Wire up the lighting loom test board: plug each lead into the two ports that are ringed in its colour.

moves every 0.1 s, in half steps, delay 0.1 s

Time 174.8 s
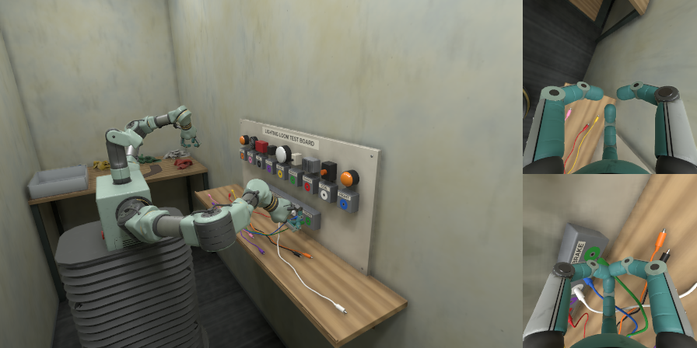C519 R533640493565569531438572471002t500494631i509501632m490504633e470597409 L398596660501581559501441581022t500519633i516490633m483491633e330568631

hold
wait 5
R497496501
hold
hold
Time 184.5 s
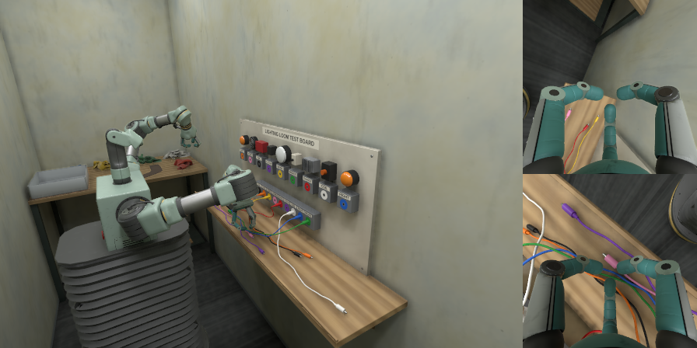C519 R485659515522591466452541578023t500480633i517510633m484510633e484594467 L398596660501581559501441581022t500519633i516490633m483491633e330568631

R515528469
R504526484
R494516494502500501500
R488508500
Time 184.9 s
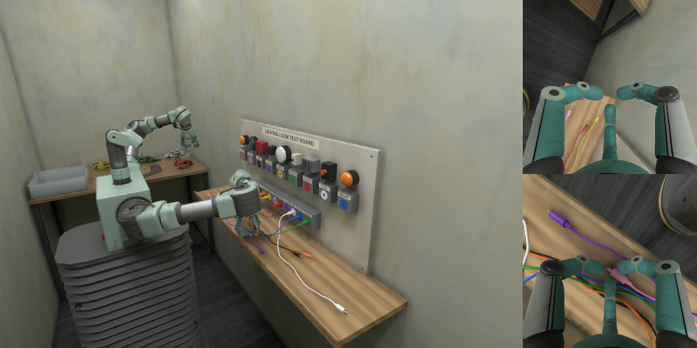C519 R487664511517594472452533581023t500480633i517510633m484510633e486600459 L398596661501581559501441581022t500519633i516490633m483491633e330568631

R486500501
R484498500498500499500
R487496502493500496500
R492496507486500492500
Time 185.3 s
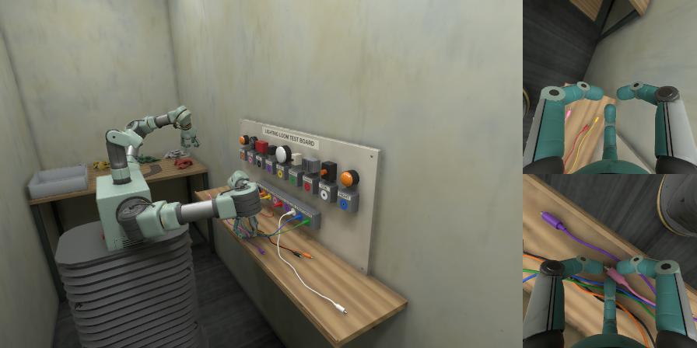C519 R485664512517594471452534581022t500480633i517510633m484510633e486600460 L398596660501581559501441581022t500519633i516490633m483491633e330568631

R493496512475500487500
R493496517469500481500
R493498517468500480500
R494502515473500483500i500501500
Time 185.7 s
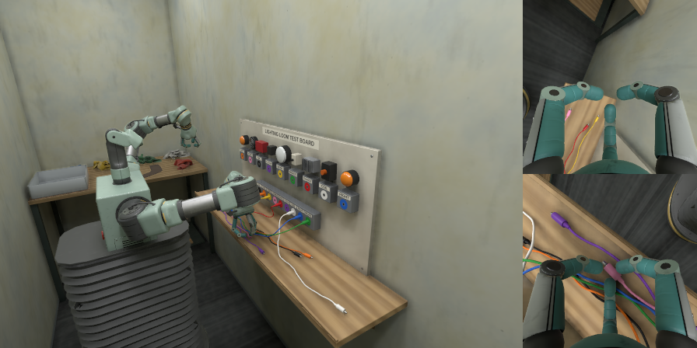C519 R484663514526586456456551574022t500480633i517507633m484510633e484595474 L398596661501581559501441581022t500519633i516490633m483491633e330568631

R495508509483500489500
R496514503i499504500
Ri500505501
hold
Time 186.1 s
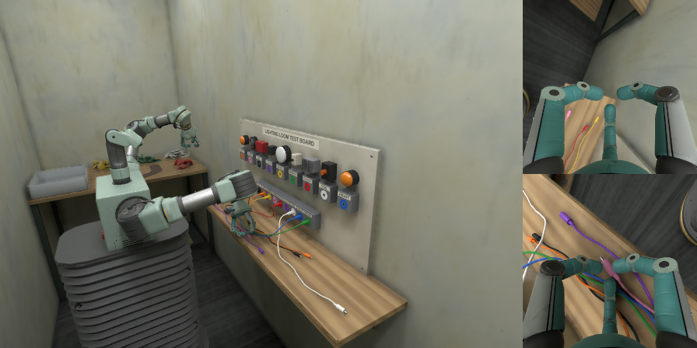C519 R483664516530581450458558570020t500481633i516502630m483510633e482594480 L398596661501581559501441581022t500519633i516490633m483491633e330567631

R502510496i502508504
Ri502510504
Ri502511505
R502508496499500497500i502513505
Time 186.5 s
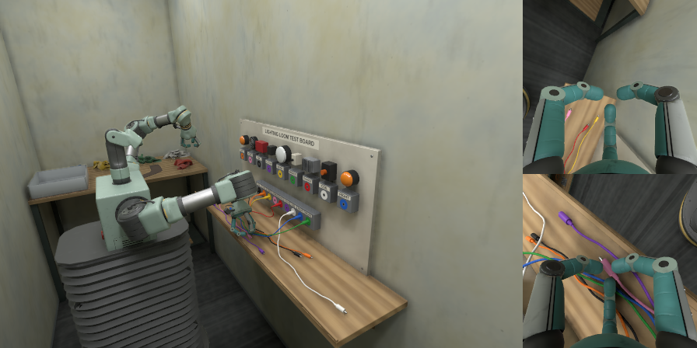C519 R483664516529581450458558570021t500481633i516502630m484509633e482594480 L398596661501581559501441581022t500519633i516490633m483491633e330568631

Rt500505500i496509504m504498500
Ri495506502
R501510498t500505500i494505502m504498500
R503510499t500505500i494504501m505498500
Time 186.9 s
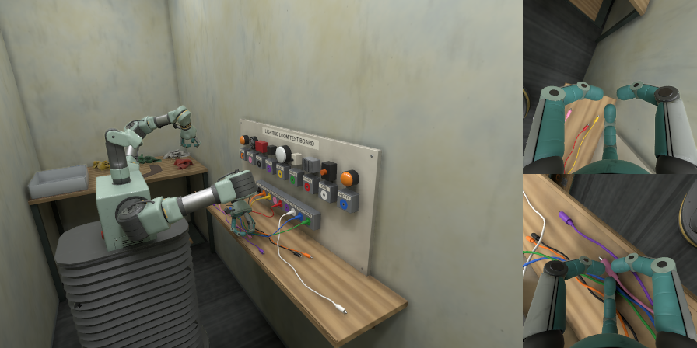C519 R483664516529581449458558569013t500485633i514501631m487507633e482594481 L398596661501581559501441581022t500519633i516490633m483491633e330568631

R504510500t500504500i495504502m504498500
R501508498t500504500i500504502m500501500
Rm499501500
Rt500503498i495502498m505498497
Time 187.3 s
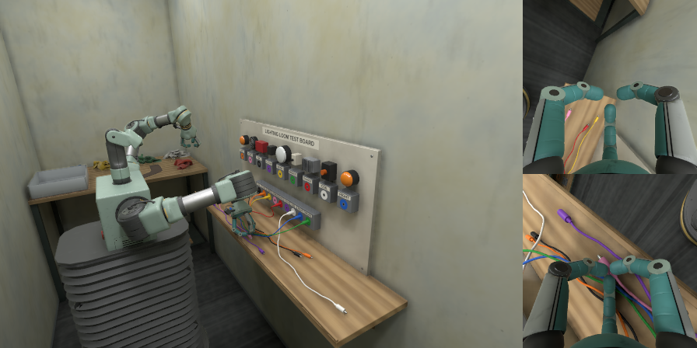C519 R483664517530581449459559570008t500488633i512502632m488506633e482594481 L398596661501581559501441581022t500519633i516490633m483491633e330567631

Ri494501498
R500510496t500503498
Ri493501497m507497496
R500506496t500503499
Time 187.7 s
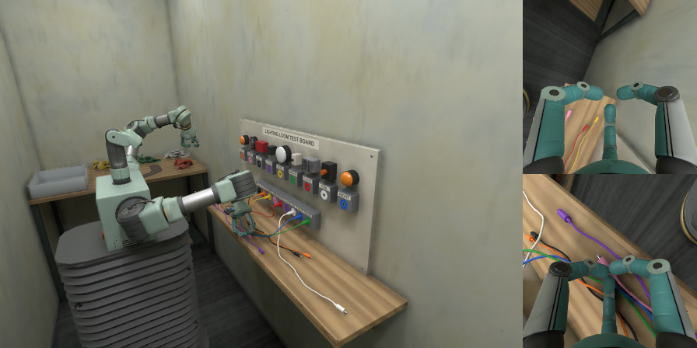C519 R483665517530581449459559570006t500490630i512501631m488505633e482595482 L398596661501581559501441581022t500519633i516490633m483491633e330568631

R501498494i492501496m508497495
R501482494
R501464494t500500501i496501499m505499497
R498450495t500500501m503500499
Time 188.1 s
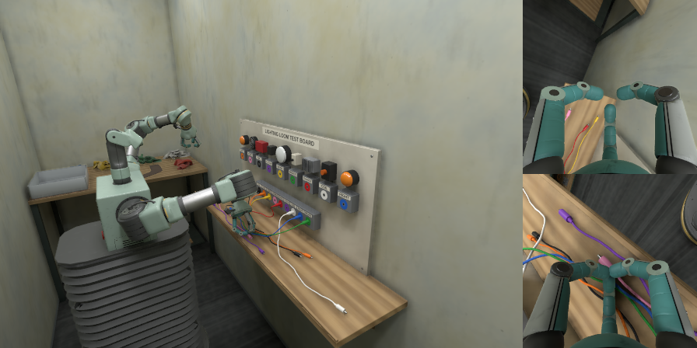C519 R484662517530581449459559570001t500492630i508503630m493503630e481593481 L398596661501581559501441581022t500519633i516490633m483491633e330568631

R497448496t500501500i496499498m503499498
R498462499t500500502i499501502m501500502
Rt500502502i497500502m503499502
Ri497499502
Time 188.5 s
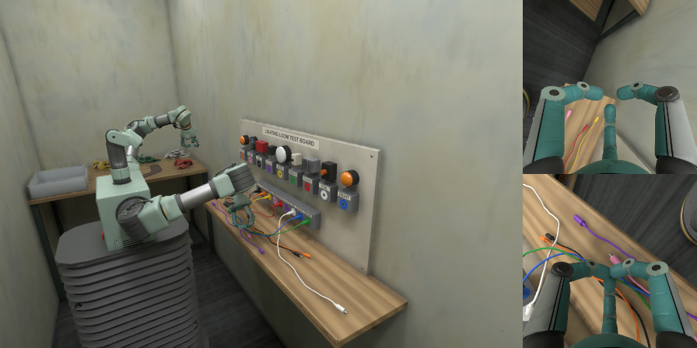C519 R483655517530581449459559570001t500492632i508504632m493504633e480587480 L398596661501581559501441581022t500519633i516490633m483491633e330568631

Rt500504501i496498500m504498500
Rt500502499i496498498m504498497
R497498496t500503498i496498497m505497496
Ri495497496
Rt500503498
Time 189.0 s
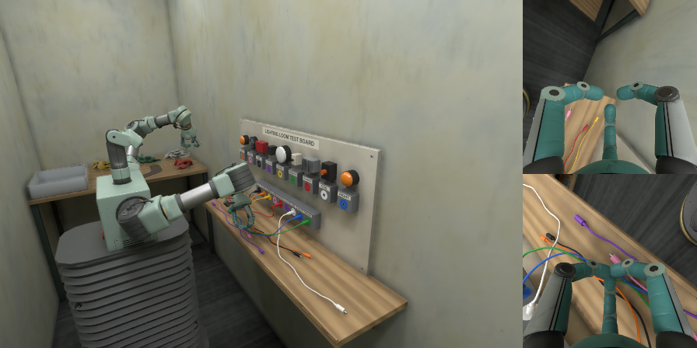C519 R483655517530581449459559570000t500493633i507504634m493504634e480587480 L398596661501581559501441581022t500519633i516490633m483491633e330568631

hold
Rt500501498i497499497m503498497
Rt500495499i503502498m497502498
Rt500489500i508505499m491505499
Rt500489501i509505500m491505500
hold
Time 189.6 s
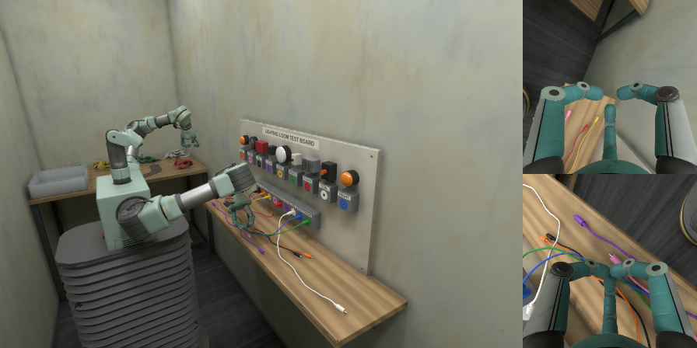C519 R483655517530581449459559570010t500486632i511506632m489506632e480587480 L398596661501581559501441581022t500519633i516490633m483491633e330568631

Rt500497500m496502500
Ri502501500
hold
hold
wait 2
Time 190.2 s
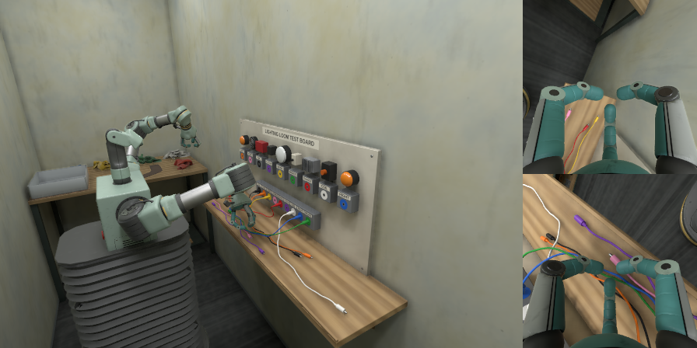C519 R483655517530581449459559570022t500481633i517509633m484509632e480587480 L398596661501581559501441581022t500519633i516490633m483491633e330568631

R498498499
R491496509
R480492523
R476492530
R478492527
R486494517
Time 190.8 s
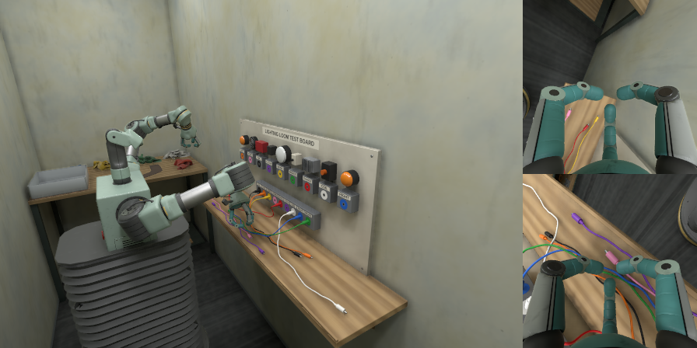C519 R481655521530581449459559570022t500481633i517509633m484509632e478587485 L398596661501581559501441581022t500519633i516490633m483491633e330568631

R491496509
R496496503
hold
hold
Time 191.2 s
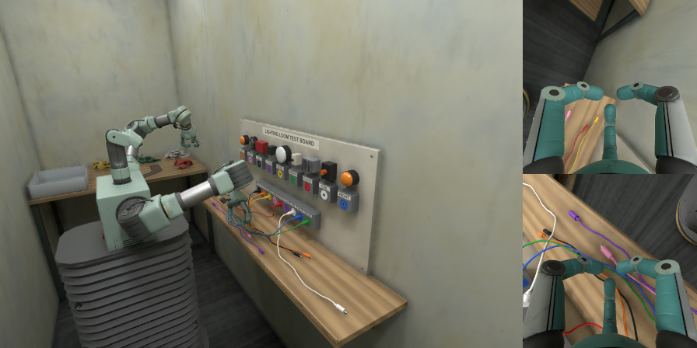C519 R479654523530581449459559570022t500481633i517509633m484509632e478587487 L398596661501581559501441581022t500519633i516490633m483491633e330567631

hold
R502504492500502500500
R505512487500506500500
R513522477500510500500
R518530471500512500500
